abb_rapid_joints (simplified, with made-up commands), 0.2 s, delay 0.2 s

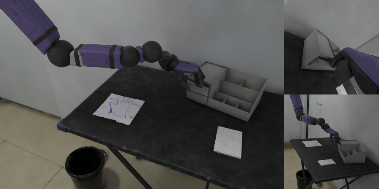R joints -16 26 73 -19 -43 -8, 638 264 864, 34 7 -94, 71 63 31, 26, tips 15 27 122, 21 68 123, 4 68 123, -13 68 120, -27 70 108. Torso joints 282. Base. Camera 766 -516 1352, -34 75 -57, 91 41 0
MoveAbsJ [-15.6,26.0,73.3,-18.7,-43.3,-7.8], v10, fine, tool0;
g_MoveTo 26.1;
Set_thumb [15.0,27.0,122.2];
Set_index [20.5,68.4,123.0];
Set_middle [4.0,67.8,122.8];
Set_ring [-12.5,68.4,119.6];
Set_little [-27.5,70.0,107.9];
Set_torso [281.8];
Set_base [0.0,0.0,0.0];

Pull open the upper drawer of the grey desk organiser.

MoveAbsJ [-15.0,25.5,73.5,-19.2,-43.8,-7.9], v30, fine, tool0;
g_MoveTo 22.2;
Set_thumb [15.2,26.9,122.2];
Set_index [20.4,60.2,121.6];
Set_middle [4.0,67.9,122.8];
Set_ring [-12.5,68.5,119.6];
Set_little [-27.4,70.2,107.9];
